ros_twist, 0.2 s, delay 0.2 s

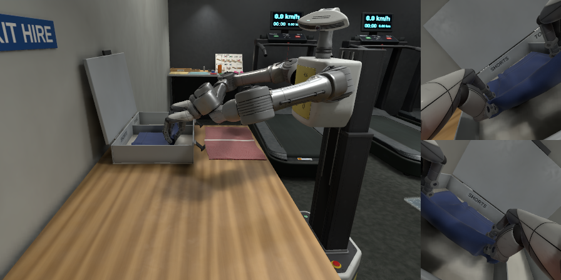R 711 -98 76, 27 0 -96, 96 0 27, 1, tips 16 37 134, 27 54 136, 2 55 137, -11 50 131. L 712 91 77, 26 0 -96, -96 0 -26, 2, tips 16 -37 134, 25 -56 136, 2 -55 137, -11 -50 131. Base. Camera 604 1211 479, -5 -94 -34, -100 5 2

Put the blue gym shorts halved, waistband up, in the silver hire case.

right_twist: {linear: {x: -0.016, y: 0.001, z: -0.023}, angular: {x: 0.01, y: 0.03, z: 0.00}}
right_gripper: {position: 0.000}
right_thumb: {thumb_x: 0.000, thumb_y: 0.000, thumb_z: 0.000}
right_index: {index_x: 0.000, index_y: 0.000, index_z: 0.000}
right_middle: {middle_x: 0.000, middle_y: 0.000, middle_z: 0.000}
right_ring: {ring_x: 0.000, ring_y: 0.000, ring_z: 0.000}
left_twist: {linear: {x: -0.015, y: -0.001, z: -0.020}, angular: {x: -0.02, y: 0.04, z: 0.00}}
left_gripper: {position: 0.000}
left_thumb: {thumb_x: 0.000, thumb_y: 0.000, thumb_z: 0.000}
left_index: {index_x: 0.000, index_y: 0.000, index_z: 0.000}
left_middle: {middle_x: 0.000, middle_y: 0.000, middle_z: 0.000}
left_ring: {ring_x: 0.000, ring_y: 0.000, ring_z: 0.000}
cmd_vel: {linear: {x: 0.000, y: 0.000}, angular: {z: 0.00}}
